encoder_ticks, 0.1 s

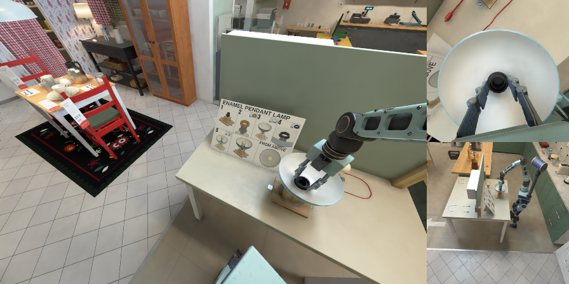R joints 2 19 27 115 -11 48 42, 426 154 154, 1 1 -100, -19 -98 -1, 50. Torso joints 393. Base. Head 48 47. Camera -26 194 669, 46 51 -73, 74 -67 0
2071,2261,2356,3354,1921,2599,2525,50,393,0,0,2048,2594,2583

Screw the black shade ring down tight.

2022,2254,2294,3356,1959,2595,2793,39,393,0,0,2048,2593,2584
